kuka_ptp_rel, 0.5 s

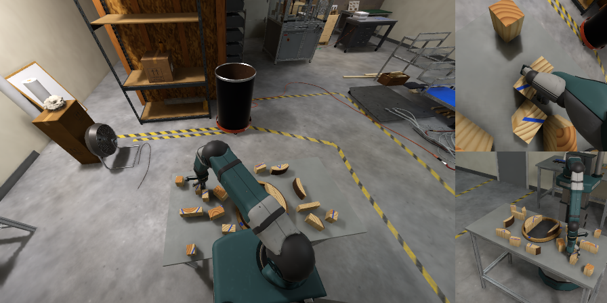R joints -28 73 80 26 29, 489 266 35, -60 0 -80, 80 -1 -60, 0, tips 71 82 77, 23 52 76, 5 52 80. Torso joints 847. Base. Camera 17 164 976, 65 -8 -76, -12 -99 0

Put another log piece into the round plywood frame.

PTP_REL {A1 -0.03, A2 -3.26, A3 2.52, A4 0.72, A5 0.03}
SET_thumb({thumb_x 9.1, thumb_y -2.9, thumb_z 2.3})
